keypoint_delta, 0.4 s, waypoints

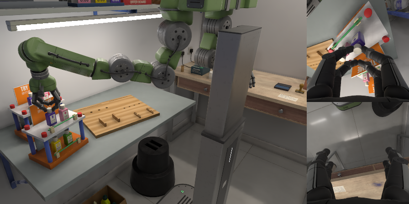R 642 550 1479, 0 100 0, -60 0 80, 126, tips 18 -74 147, 18 74 147, -18 74 147, -18 -74 147. L -425 429 828, -7 97 23, -96 0 -29, 13, tips 18 14 146, 18 -16 146, -18 -6 143, -18 6 143. Base. Camera 677, 1 44 90, 100 -2 0

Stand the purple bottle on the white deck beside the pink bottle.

R501500500499501501497499499m500500500r500500500 L498511499514499504488499497t500484493i500523490m500511494r500489494 B501500500
